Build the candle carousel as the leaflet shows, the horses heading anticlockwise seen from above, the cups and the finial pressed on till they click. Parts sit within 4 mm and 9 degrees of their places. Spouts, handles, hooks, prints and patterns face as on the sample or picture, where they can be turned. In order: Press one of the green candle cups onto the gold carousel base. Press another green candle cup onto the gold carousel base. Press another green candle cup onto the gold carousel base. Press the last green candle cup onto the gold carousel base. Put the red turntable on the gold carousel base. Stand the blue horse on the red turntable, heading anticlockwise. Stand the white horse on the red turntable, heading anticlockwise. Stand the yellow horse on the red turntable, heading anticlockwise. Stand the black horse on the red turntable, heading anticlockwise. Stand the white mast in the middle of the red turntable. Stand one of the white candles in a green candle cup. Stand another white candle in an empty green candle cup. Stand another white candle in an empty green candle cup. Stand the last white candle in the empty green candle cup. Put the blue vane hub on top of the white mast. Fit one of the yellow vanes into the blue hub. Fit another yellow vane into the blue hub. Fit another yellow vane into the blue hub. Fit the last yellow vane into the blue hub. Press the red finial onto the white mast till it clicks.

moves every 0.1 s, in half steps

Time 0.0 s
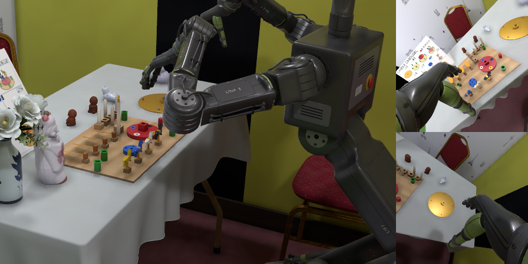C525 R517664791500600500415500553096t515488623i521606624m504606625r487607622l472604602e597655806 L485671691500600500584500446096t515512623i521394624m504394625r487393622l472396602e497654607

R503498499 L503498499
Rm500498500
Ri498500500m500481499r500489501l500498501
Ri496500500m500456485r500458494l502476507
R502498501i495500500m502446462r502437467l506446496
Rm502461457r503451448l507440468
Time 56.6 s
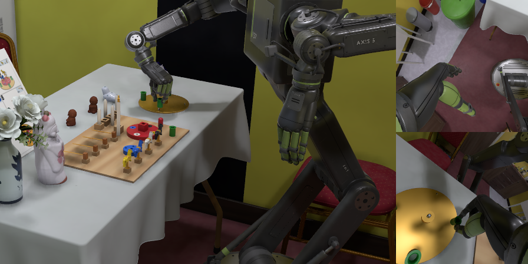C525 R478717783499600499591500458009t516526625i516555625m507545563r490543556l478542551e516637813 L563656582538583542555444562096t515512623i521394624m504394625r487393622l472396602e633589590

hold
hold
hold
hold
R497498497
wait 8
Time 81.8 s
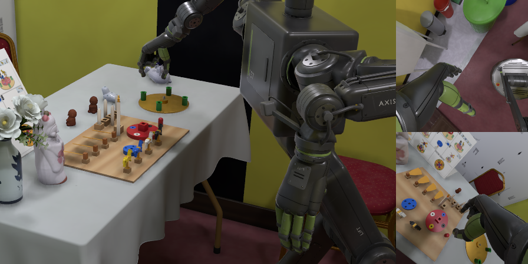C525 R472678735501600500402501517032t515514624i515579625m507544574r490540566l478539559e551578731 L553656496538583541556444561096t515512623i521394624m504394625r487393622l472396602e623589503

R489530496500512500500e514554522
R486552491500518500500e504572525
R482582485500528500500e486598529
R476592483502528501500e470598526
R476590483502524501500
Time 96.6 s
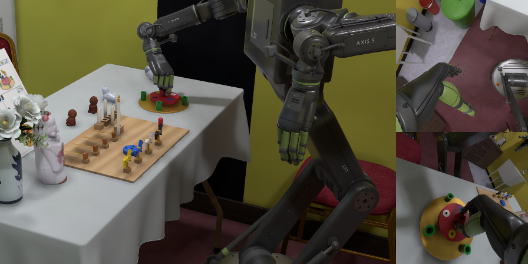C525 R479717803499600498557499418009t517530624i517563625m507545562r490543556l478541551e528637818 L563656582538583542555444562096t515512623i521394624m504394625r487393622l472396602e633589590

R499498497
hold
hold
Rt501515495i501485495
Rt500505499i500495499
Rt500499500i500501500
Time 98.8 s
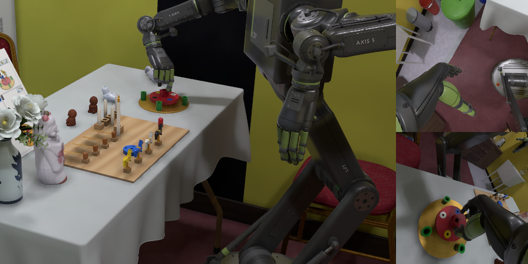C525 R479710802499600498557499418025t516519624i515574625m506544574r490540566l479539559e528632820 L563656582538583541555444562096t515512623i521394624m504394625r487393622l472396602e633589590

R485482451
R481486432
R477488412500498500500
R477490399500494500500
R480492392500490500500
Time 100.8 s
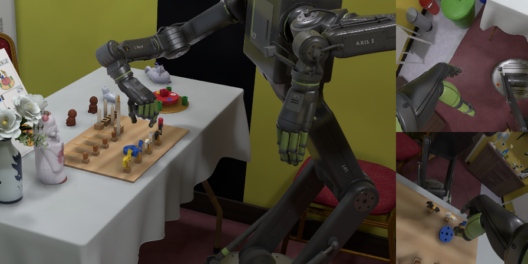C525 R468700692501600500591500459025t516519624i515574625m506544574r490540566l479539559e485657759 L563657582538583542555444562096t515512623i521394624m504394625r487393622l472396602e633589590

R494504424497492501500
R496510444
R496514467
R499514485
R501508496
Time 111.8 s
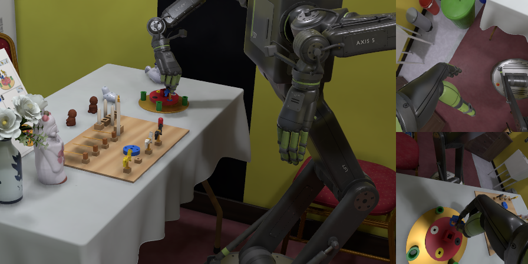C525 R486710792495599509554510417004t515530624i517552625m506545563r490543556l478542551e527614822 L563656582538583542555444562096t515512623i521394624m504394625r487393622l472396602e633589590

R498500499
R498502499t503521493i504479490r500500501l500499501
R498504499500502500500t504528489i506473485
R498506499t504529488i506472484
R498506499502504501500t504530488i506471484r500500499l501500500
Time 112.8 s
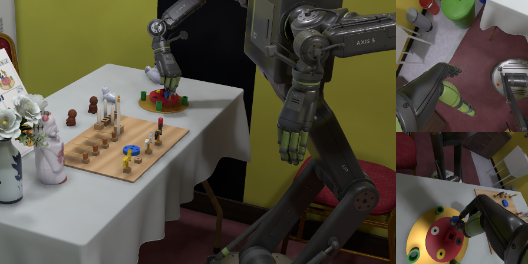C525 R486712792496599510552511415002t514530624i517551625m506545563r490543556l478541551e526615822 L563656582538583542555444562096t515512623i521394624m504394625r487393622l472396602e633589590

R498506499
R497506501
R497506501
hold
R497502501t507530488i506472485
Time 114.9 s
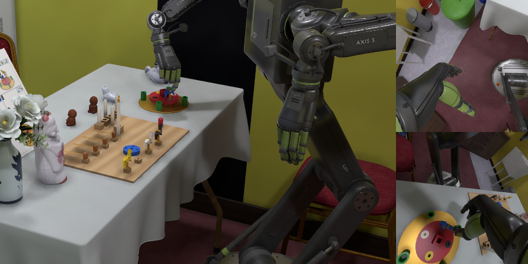C525 R485703785495599510552511415026t515518625i515575625m506543574r490541563l478539559e527610822 L563656582538583541555444562096t515512623i521394624m504394625r487393622l472396602e633589590

R489474414498488499500r500500502
R485478400497480497500
R481482394495474496500r500500502
R478488391495472496500r500499501
R473494392495470496500r500499501
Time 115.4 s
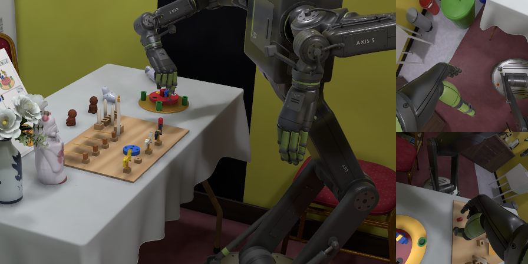C525 R481698757496600506569507428026t515518625i515575625m506543574r490540566l478539560e519629817 L563656582538583541555444562096t515512623i521394624m504394625r487393622l472396602e633589590

R472500391495470496500
R470504395497470497500
R471504393497470497500
R476504390495470496500
R480502390495470496500
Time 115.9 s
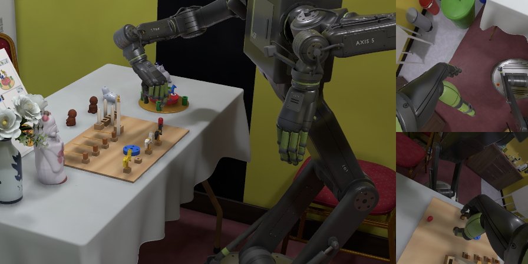C525 R474699728499600501587502450026t515518625i515575625m506543574r490540566l479539560e500650795 L563656582538583542555444562096t515512623i521394624m504394625r487393622l472396602e633589590

R487500390497474497500
R492498392499480497500
R497500398498486499500
R501502410
R501510429
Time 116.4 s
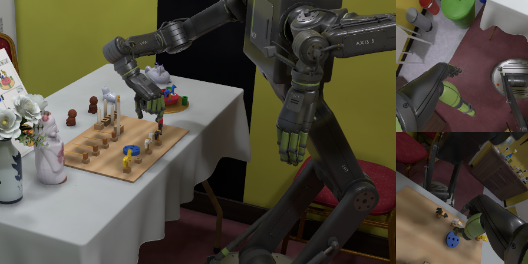C525 R473700701500600500593500463026t515518625i515575625m506543574r490540566l479539560e488656770 L563657582538583542555444562096t515512623i521394624m504394625r487393622l472396602e633589590

R503516446
R502518469
R502518488
R501512498
hold
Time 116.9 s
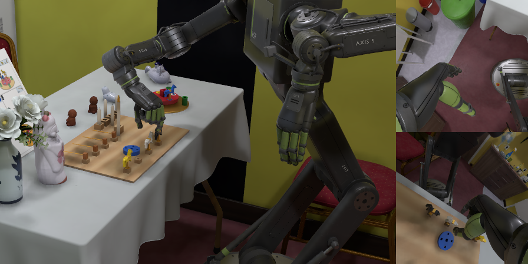C525 R473704694500600500593500463026t515518625i515575625m506543574r490540566l479539560e487658763 L563657582538583542555444562096t515512623i521394624m504394625r487393622l472396602e633589590

hold
hold
hold
R501498504
R502498505
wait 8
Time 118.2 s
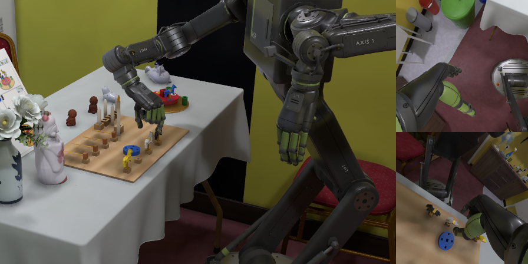C525 R473704695500600500593500463026t515518625i515575625m506543574r490540566l479539560e487658763 L563657582538583542555444562096t515512623i521394624m504394625r487393622l472396602e633589590

R502506501t500506500i500496501
R502516501
R502528501498498499500t499506499i500496500
R499534502t499505500i500494500
R501532503t500504500i500494500
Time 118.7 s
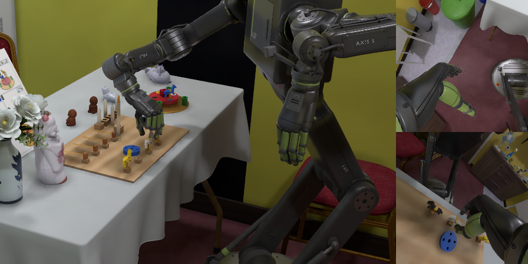C525 R473709694500600499593499463016t515525624i515570626m506543574r490540566l479539560e488660762 L563657582538583542555444562096t515512623i521394624m504394625r487393622l472396602e633589590

R501526503t500504500i500494500
R501516503t500505500i500493500
R499508502500500500500i500494500
Rt500504500i501494500
Rt500505500i501493500
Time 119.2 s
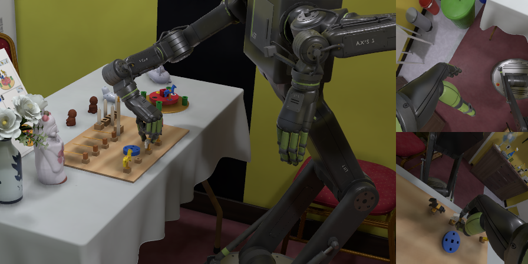C525 R473714695500600499593499463004t515532625i516559626m506543574r490540566l479539560e489661762 L563657582538583542555444562096t515512623i521394624m504394625r487393622l472396602e633589590

Rt500505500i501494500
Rt500501500
Rt501505498i501494497m500500499r500500499
Rt501510497i501490496m500500497r500500497l500500497
Rt501514495i502488495l501500497
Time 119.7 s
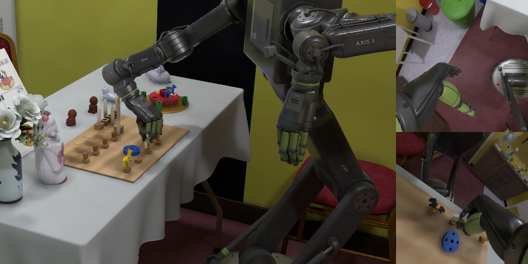C525 R473714695500600499593499463001t515534625i516556626m506543572r490540564l478539558e489661762 L563657582538583542555444562096t515512623i521394624m504394625r487393622l472396602e633589590

Rm500500497r500500497
Rt501514495i502487495m500500497r500500497l501501498
R502496501t502514496i502486495m500500497r500500497l501501498
R502494501m500500497r500500497l500500498
R499490502m500500497r500500497l500500498
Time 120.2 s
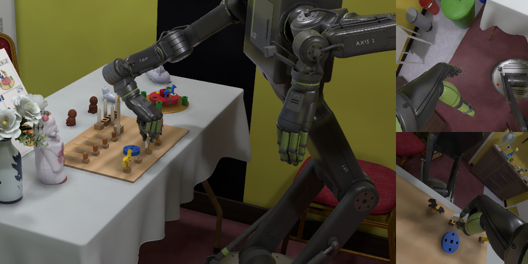C525 R473713694500600499593499463001t515534624i516556626m506544568r491540560l479540554e489661762 L563657582538583542555444562096t515512623i521394624m504394625r487393622l472396602e633589590

R499484502m500500497l500500498
R499478502
R499472502m500500497r499501498l500501498
R501464503
R503458503
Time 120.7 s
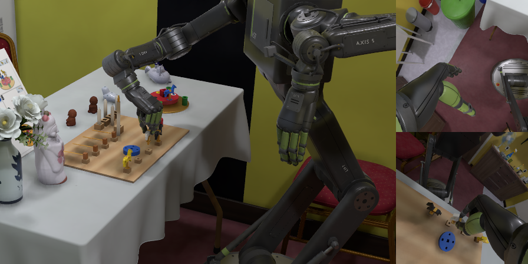C525 R473707694500600499593499463001t515534624i516556626m506544564r490541557l479541552e488659763 L563657582538583542555444562096t515512623i521394624m504394625r487393622l472396602e633589590

R506454508m500501499r500502499l500501499
R513452517500498500500
R524454536500496500500
R534460554500494500500e506480557
R543466572500486500500e511470573
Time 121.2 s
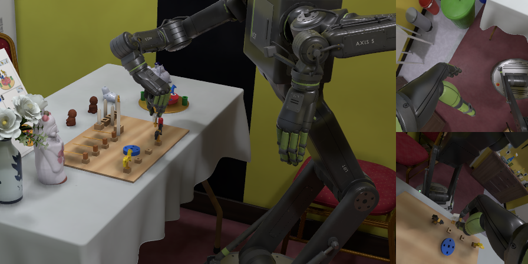C525 R479694703500600499594500467001t515534624i516556626m506545563r490542556l478542551e488655772 L563657582538583542555444562096t515512623i521394624m504394625r487393622l472396602e633589590

R549470586500480500500e520470579
R547474596502476501500e523460582
R544478600502474501500e527452583
R541480603500472500500e534452579
R539480604500472500500
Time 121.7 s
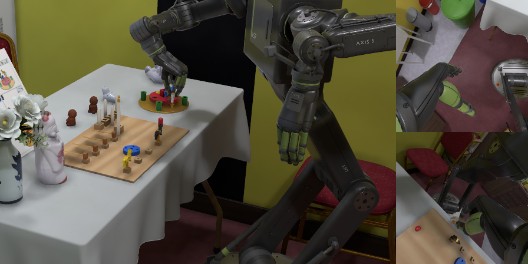C525 R491688730498600499599502490001t515534624i516556626m506545563r490542556l478542551e495643794 L563656582538583542555444562096t515512623i521394624m504394625r487393622l472396602e633589590

R536482605500472500500
R534482606500470500500
R530484605501470503500
R525486606501472503500
R523490607500472500500
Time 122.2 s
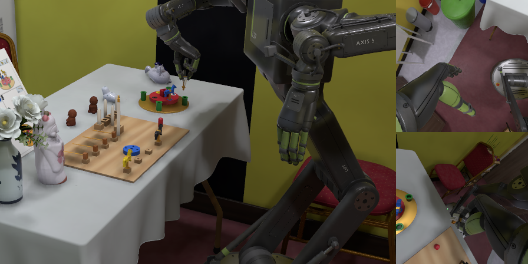C525 R499684758496600498598504517001t515534624i516556626m506545563r490542556l478542551e511629813 L563656582538583542555444562096t515512623i521394624m504394625r487393622l472396602e633589590

R520492608500472500500
R513494610501472503500
R507498610499472502500
R497506609500472500500
R485516605500474500500
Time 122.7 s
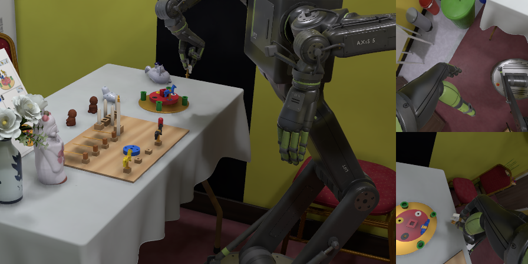C525 R501684788495600496591506541001t515534624i516556626m506545563r490542556l478542551e529609823 L563656582538583542555444562096t515512623i521394624m504394625r487393622l472396602e633589590

R472530600499476502500
R463542589499480502500
R459552571502488501500
R462560550502494501500
R468562531
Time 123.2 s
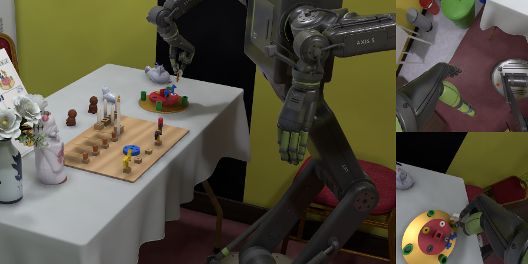C525 R491698807495600495585507552001t515534624i516556626m506545563r490542556l478542551e530609823 L563656582538583542555444562096t515512623i521394624m504394625r487393622l472396602e633589590

R478556516
R490542505
R496526501
R499512497
R499504497
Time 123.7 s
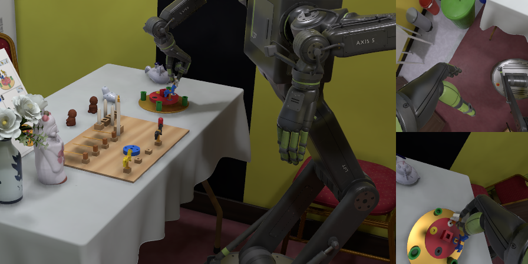C525 R489706809495600495585507552001t515534624i516556626m506545563r490542556l478542551e526615822 L563656582538583542555444562096t515512623i521394624m504394625r487393622l472396602e633589590

hold
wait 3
R499498497
R498498495
hold
hold
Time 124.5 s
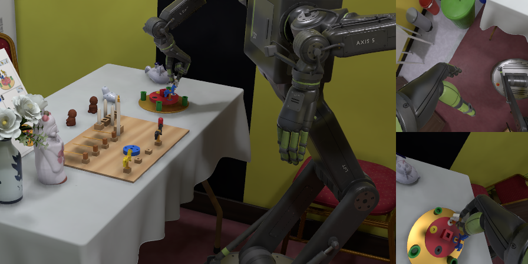C525 R489706808495600495585507552001t515534624i516556626m506545563r490542556l478542551e526615822 L563656582538583542555444562096t515512623i521394624m504394625r487393622l472396602e633589590

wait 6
R500500500501500498500
R500502500504502495500
R498506499506502496500
R498508499503502497500
R499508497
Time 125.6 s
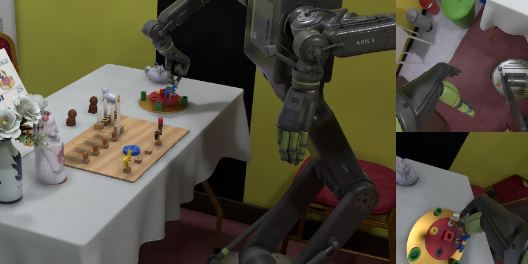C525 R489708808498600498586503551001t515534624i516556626m506545563r490542556l478542551e525617821 L563656582538583542555444562096t515512623i521394624m504394625r487393622l472396602e633589590

R499508497
R498510499
R500510500
R499508497
hold
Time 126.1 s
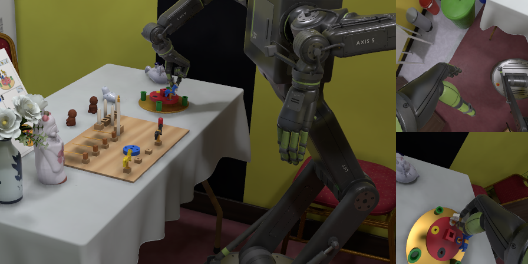C525 R489710808498600498586503551001t515534624i516556626m506545563r490542556l478542551e524619821 L563656582538583542555444562096t515512623i521394624m504394625r487393622l472396602e633589590

hold
hold
R500500500t504521492i504480492l500500501
R500504500500502500500t505530486i506471485
R500506500500504500500t505531486
R498506499500504500500i506470484l501500500
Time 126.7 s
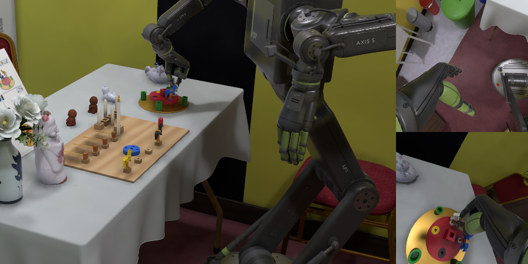C525 R489711808498600498587503550000t516536624i516556626m506545563r490542556l478542552e523620820 L563656582538583542555444562096t515512623i521394624m504394625r487393622l472396602e633589590

R498506499500504500500r500501500
R500504500499504502500
R500504500
R498504499500502500500
hold
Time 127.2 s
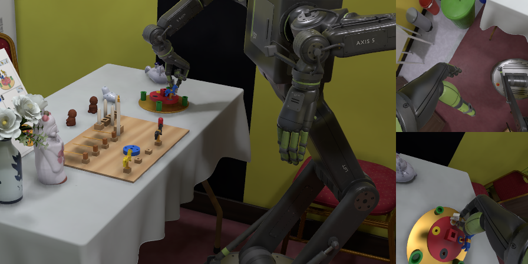C525 R489712808497600498588504547000t515535624i516556626m506545563r490543556l478542551e523620820 L563656582538583542555444562096t515512623i521394624m504394625r487393622l472396602e633589590

R498504499
R498506499
R498506499
R498506499
R498508499
hold
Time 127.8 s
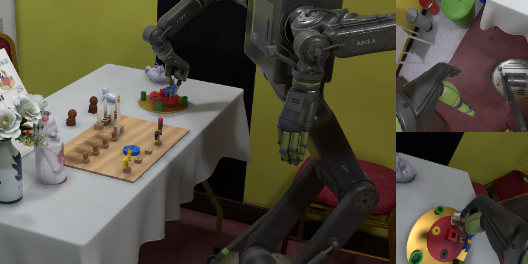C525 R489713808497600498588504547000t515536624i516555625m506545563r490543556l478542551e523621820 L563656582538583542555444562096t515512623i521394624m504394625r487393622l472396602e633589590

hold
hold
R498498499t503524490i504476489
R498496499t501510497i501490497
R498496499t500499500i500501500
